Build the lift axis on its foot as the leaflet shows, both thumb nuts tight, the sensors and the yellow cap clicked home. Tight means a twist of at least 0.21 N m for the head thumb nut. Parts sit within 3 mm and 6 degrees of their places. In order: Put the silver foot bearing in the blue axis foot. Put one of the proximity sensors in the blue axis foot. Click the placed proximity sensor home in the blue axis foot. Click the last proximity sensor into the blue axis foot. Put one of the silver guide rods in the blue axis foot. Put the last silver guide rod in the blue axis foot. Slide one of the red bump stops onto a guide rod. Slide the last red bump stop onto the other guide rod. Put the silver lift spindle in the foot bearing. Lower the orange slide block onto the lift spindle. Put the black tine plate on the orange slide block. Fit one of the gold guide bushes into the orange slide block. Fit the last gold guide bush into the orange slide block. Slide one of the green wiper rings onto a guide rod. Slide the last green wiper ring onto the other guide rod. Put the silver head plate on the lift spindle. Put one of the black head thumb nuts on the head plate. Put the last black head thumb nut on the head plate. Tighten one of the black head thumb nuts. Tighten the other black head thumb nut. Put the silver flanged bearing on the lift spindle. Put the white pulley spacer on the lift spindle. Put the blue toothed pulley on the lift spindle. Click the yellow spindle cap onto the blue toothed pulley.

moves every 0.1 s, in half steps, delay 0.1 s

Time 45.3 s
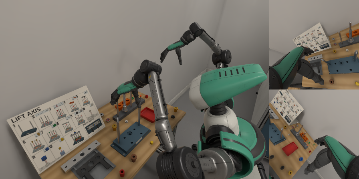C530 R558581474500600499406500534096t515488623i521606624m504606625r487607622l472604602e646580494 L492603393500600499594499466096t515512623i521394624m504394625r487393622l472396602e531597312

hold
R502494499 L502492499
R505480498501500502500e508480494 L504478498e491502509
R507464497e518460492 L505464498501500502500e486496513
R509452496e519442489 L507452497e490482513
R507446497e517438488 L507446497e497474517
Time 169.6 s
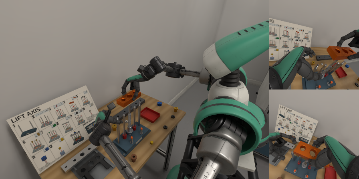C530 R495607415478594474422500563044t515517624i524576625m506577625r490543556l478542551e565597479 L477626394552558563578500437072t515497625i523410625m506410625r490460566l479461560e528608286

R501514502e505502507
Re502502504
hold
hold
hold
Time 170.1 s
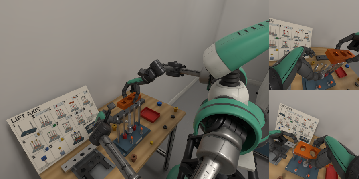C530 R495610414479594474422500563044t515517624i524576625m506577625r490543556l478542551e566596480 L477626394552558563577500437072t515497625i523410625m506410625r490460566l479461560e528608286

hold
R502498499
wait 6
L502498499
hold
hold
L503500501
R501498502t504529492
R500506500501500497500
R498516501500502496500
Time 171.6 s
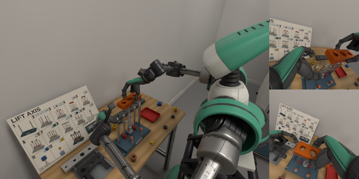C530 R495610414479594474422500563044t515517624i524576625m506577625r490543556l478542551e566596480 L478626394552558563577500437072t515497625i523410625m506410625r490460566l479461560e528608286

R500528500
R500538500500498500500 L503500501
R501544502 L510508509
R501544502 L519518518
R503546501 L524526527502500499500
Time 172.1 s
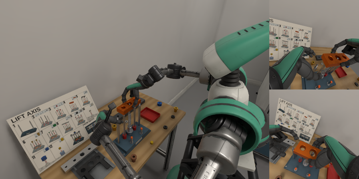C530 R495619414480594474422501563044t515517624i524576625m506577625r490543556l478542551e567600480 L478626395552558563577500437072t515497625i523410625m506410625r490460566l479461560e528608286

R502546499 L528530530
R502540499e505514502 L526526526
R502530499500502500500e503508503 L522520521
R502516499 L512512512
hold
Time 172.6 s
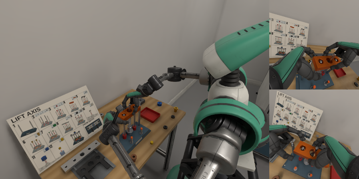C530 R495631414480594474423501563044t515517624i524576625m506577625r490543556l478542551e568605481 L485633402552557564577500437072t515497625i523410625m506410625r490460566l479461560e528611287

hold
hold
L502498499
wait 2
L501498497498500501500t500499500i500503500m500503500
L501496497497502503500t500493500i500509500m500508500
L499496498t500489500i500513500m500512500
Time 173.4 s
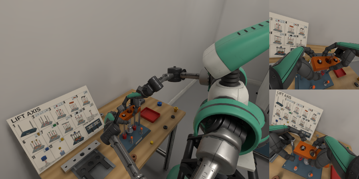C530 R495631414480594474423501564044t515517624i524576625m506577625r490543556l478542551e568606481 L485634402552557563577500437071t515497625i523411625m506411625r490460566l479461560e528611287

Lt500490500i500512500m500512500
Lt500490500i500505500m500507500
Lt500491500i500499500m500502500
Lt501493499i500504500m500504499r500500499l500500499
Lt502480496i499513498m500512496r500500497l500500498
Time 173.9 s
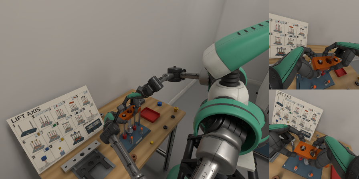C530 R495631414480594474423501563044t515517624i524576625m506577625r490543556l478542551e568606481 L485634402552558562577500436048t515484625i523422625m506422626r490460566l479461560e528611287

Lt503468490i498521495m500519493l501500497
L502500499t503466490r500500497
Lt503463488i498522495m499521494r500500497l501500497
hold
Lr499500497l500500498
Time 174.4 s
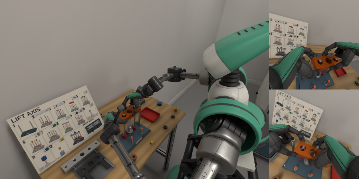C530 R495631414480594474423501563044t515517624i524576625m506577625r490543556l478542551e568606481 L485634402552558562577500436044t515483624i523424625m506424625r491460562l480461556e528611287

Lt503466490i499520496m500519494r499500497l500500498
Lt502469491i499518496m500517495l500500498
Lt502472493i499516497m499515496r500499497l500499498
R501498502t502523495i499489498m500489497 Lt501477495i499514498m499513497
Rt501508499i500496500m500496499 Lt501479496i499513498l500499499
Rt500499500i500501500m500501500 Lt501480496m500512497r500499499l500499499
R500496500t500499500i500502500 Lt501481496i499512498
